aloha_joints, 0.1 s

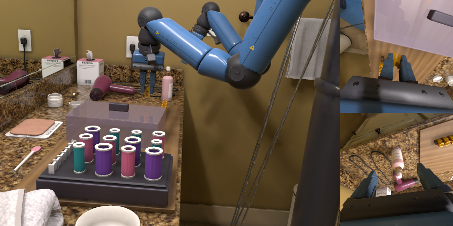R joints 49 -3 133 17 -111 -34, 355 -440 196, 39 -4 -92, 10 99 0, 94. L joints -28 17 100 10 -111 -58, 474 -33 147, 2 -19 -98, 100 0 2, 18. Torso joints 795. Base. Camera 356 1045 399, 4 -96 -29, -100 -6 6
[-0.487, 0.294, 1.751, 0.171, -1.930, -1.013, 0.19, 0.853, -0.053, 2.317, 0.291, -1.946, -0.601, 1.00, 0.795, 0.000, 0.000, 0.000]

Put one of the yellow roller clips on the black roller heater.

[-0.369, 0.278, 1.796, 0.172, -1.941, -1.132, 0.11, 0.853, -0.053, 2.317, 0.291, -1.946, -0.601, 1.00, 0.795, 0.000, 0.000, 0.000]
